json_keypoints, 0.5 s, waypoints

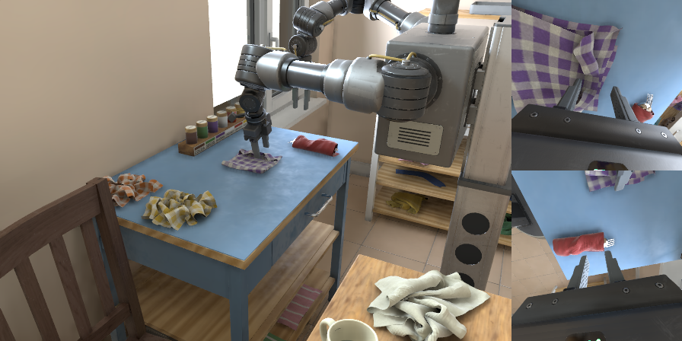R 501 -209 923, 0 0 -100, 100 1 0, 30. L 580 -67 791, 0 -28 -96, 0 -96 28, 54. Base. Camera -118 1179 1385, 45 -78 -43, -87 -50 -1
{"right": {"points": [501.3, -208.5, 1042.9, 476.5, -209.0, 922.9, 526.5, -208.7, 922.9]}, "left": {"points": [580.2, -33.3, 906.6, 579.7, -102.5, 801.8, 579.7, -31.3, 781.0]}, "base": [0.0, 0.0, 0.000]}

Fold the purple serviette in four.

{"right": {"points": [501.6, -209.2, 1042.8, 476.8, -209.6, 922.8, 526.8, -209.3, 922.9]}, "left": {"points": [580.8, -29.2, 908.5, 580.2, -121.7, 818.5, 580.4, -35.1, 779.6]}}
